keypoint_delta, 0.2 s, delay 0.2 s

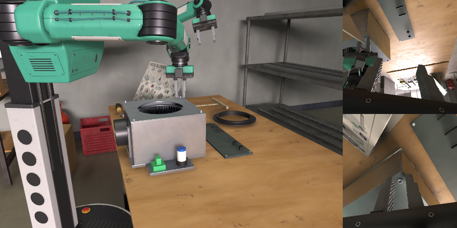R 30 264 1092, 0 100 -1, 99 0 -15, 19. L 162 55 1271, 4 79 -61, 97 -18 -17, 56. Base. Camera 439, -1 30 95, 100 3 0

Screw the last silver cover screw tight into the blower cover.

R500500499508499470490500533 L500500500 B500500500
